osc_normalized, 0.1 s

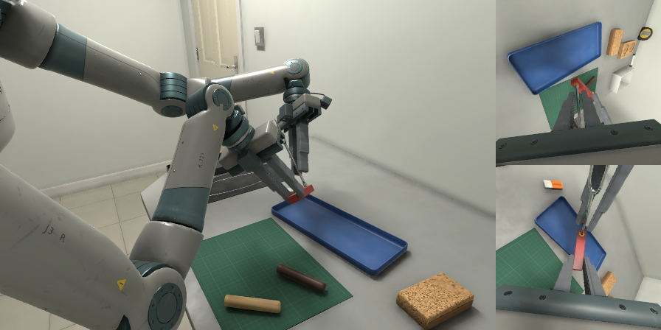R 599 32 130, 60 -10 -79, 63 -55 55, 21. L 652 102 147, -29 -63 -72, 22 -77 59, 16. Camera 320 -512 476, 29 86 -41, 94 -34 -6

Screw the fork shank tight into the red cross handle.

[0.000, 0.000, 0.000, 0.000, 0.000, 0.000, 1.00, -0.006, 0.007, -0.003, -0.074, 0.205, 0.276, 0.74]
